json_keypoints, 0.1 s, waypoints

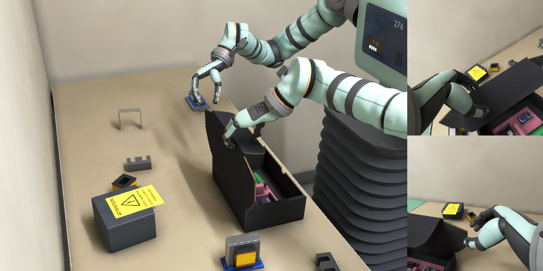R 507 -128 1003, 12 67 -73, 99 -17 0, 24, tips 12 20 105, 18 57 105, 3 58 105. L 502 94 1014, 0 -34 -94, -100 0 0, 40, tips 13 -12 104, 18 -65 105, 4 -65 105. Base. Camera 843 881 1542, -26 -81 -52, -95 31 -1
{"right": {"points": [493.0, -208.9, 1091.2, 485.0, -124.5, 1003.4, 528.7, -132.2, 1003.3], "thumb": [12.2, 20.5, 104.5], "index": [17.7, 57.3, 105.3], "middle": [3.3, 57.6, 105.1]}, "left": {"points": [501.1, 134.7, 1126.9, 471.4, 94.0, 1013.9, 531.7, 94.0, 1014.1], "thumb": [12.9, -12.1, 104.5], "index": [17.7, -65.2, 105.3], "middle": [3.6, -64.7, 105.0]}, "base": [0.0, 0.0, 0.000]}

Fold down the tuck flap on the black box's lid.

{"right": {"points": [493.2, -209.2, 1091.8, 484.9, -124.8, 1004.0, 529.2, -132.6, 1003.8], "thumb": [12.4, 20.5, 104.7], "index": [17.1, 57.6, 105.6], "middle": [3.7, 57.8, 105.0]}, "left": {"points": [502.0, 133.6, 1151.4, 476.7, 94.0, 1038.2, 526.5, 93.5, 1038.2], "thumb": [13.0, -18.3, 104.5], "index": [17.7, -60.1, 105.3], "middle": [3.6, -59.6, 105.0]}, "base": [0.1, 0.7, 0.000]}
